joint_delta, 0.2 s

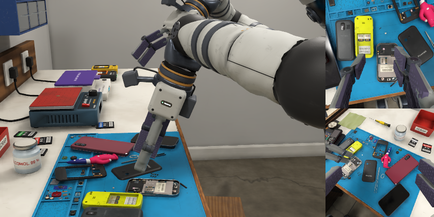R joints 148 59 98 124 92 70 41, 456 -137 218, 63 39 -67, 51 -86 -2, 120. L joints 139 26 87 103 91 82 68, 482 49 89, 35 -9 -93, -17 -99 3, 51. Torso joints 329. Camera 498 662 374, -8 -95 -31, -100 8 0

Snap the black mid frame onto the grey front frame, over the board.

R476380446409427515554500 L508570540536508513449513 T502
